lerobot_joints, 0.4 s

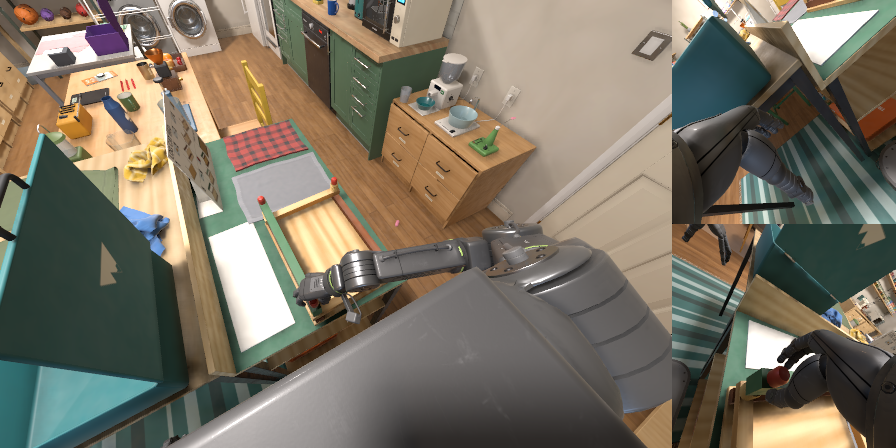R joints 18 51 -68 129 24 -49 16, 299 -67 988, 2 3 -100, 51 86 4, 37, tips 12 14 105, 20 64 106, 5 64 106, -8 33 55, -18 33 48. L joints -64 54 -13 117 -49 -29 97, 140 320 885, 0 0 -100, -100 0 0, 81, tips 13 10 103, 18 -89 104, 3 -90 105, -11 -90 102, -24 -88 86. Torso joints 937. Base. Camera 114 -33 1602, 50 -26 -83, -47 -88 0
{"right_j1.pos": 17.9, "right_j2.pos": 50.7, "right_j3.pos": -67.9, "right_j4.pos": 129.3, "right_j5.pos": 24.3, "right_j6.pos": -48.7, "right_j7.pos": 15.6, "right_grip.pos": 46, "right_thumb_x.pos": 12.0, "right_thumb_y.pos": 14.4, "right_thumb_z.pos": 104.7, "right_index_x.pos": 20.0, "right_index_y.pos": 64.3, "right_index_z.pos": 105.5, "right_middle_x.pos": 4.9, "right_middle_y.pos": 64.2, "right_middle_z.pos": 105.5, "right_ring_x.pos": -8.4, "right_ring_y.pos": 33.4, "right_ring_z.pos": 54.7, "right_little_x.pos": -18.4, "right_little_y.pos": 33.3, "right_little_z.pos": 48.4, "left_j1.pos": -63.6, "left_j2.pos": 53.9, "left_j3.pos": -13.5, "left_j4.pos": 116.7, "left_j5.pos": -49.4, "left_j6.pos": -29.3, "left_j7.pos": 97.4, "left_grip.pos": 100, "left_thumb_x.pos": 12.7, "left_thumb_y.pos": 10.3, "left_thumb_z.pos": 103.3, "left_index_x.pos": 17.7, "left_index_y.pos": -89.0, "left_index_z.pos": 104.3, "left_middle_x.pos": 3.3, "left_middle_y.pos": -89.5, "left_middle_z.pos": 105.3, "left_ring_x.pos": -10.6, "left_ring_y.pos": -90.1, "left_ring_z.pos": 102.1, "left_little_x.pos": -23.7, "left_little_y.pos": -87.9, "left_little_z.pos": 85.7, "t1.pos": 937.3, "forward.pos": 0.0, "left.pos": 0.0, "turn_left.pos": 0.0}

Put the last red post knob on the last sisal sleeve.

{"right_j1.pos": 19.5, "right_j2.pos": 52.0, "right_j3.pos": -66.8, "right_j4.pos": 132.9, "right_j5.pos": 26.5, "right_j6.pos": -51.5, "right_j7.pos": 16.2, "right_grip.pos": 46, "right_thumb_x.pos": 12.2, "right_thumb_y.pos": 14.8, "right_thumb_z.pos": 104.2, "right_index_x.pos": 20.0, "right_index_y.pos": 64.3, "right_index_z.pos": 105.5, "right_middle_x.pos": 4.9, "right_middle_y.pos": 64.4, "right_middle_z.pos": 105.6, "right_ring_x.pos": -8.4, "right_ring_y.pos": 33.5, "right_ring_z.pos": 55.0, "right_little_x.pos": -17.9, "right_little_y.pos": 33.3, "right_little_z.pos": 49.7, "left_j1.pos": -63.6, "left_j2.pos": 53.9, "left_j3.pos": -13.5, "left_j4.pos": 116.7, "left_j5.pos": -49.4, "left_j6.pos": -29.3, "left_j7.pos": 97.4, "left_grip.pos": 100, "left_thumb_x.pos": 12.6, "left_thumb_y.pos": 10.3, "left_thumb_z.pos": 103.3, "left_index_x.pos": 17.7, "left_index_y.pos": -89.0, "left_index_z.pos": 104.3, "left_middle_x.pos": 3.3, "left_middle_y.pos": -89.5, "left_middle_z.pos": 105.3, "left_ring_x.pos": -10.6, "left_ring_y.pos": -90.1, "left_ring_z.pos": 102.1, "left_little_x.pos": -23.7, "left_little_y.pos": -87.8, "left_little_z.pos": 85.8, "t1.pos": 937.3, "forward.pos": 0.0, "left.pos": 0.0, "turn_left.pos": 0.0}
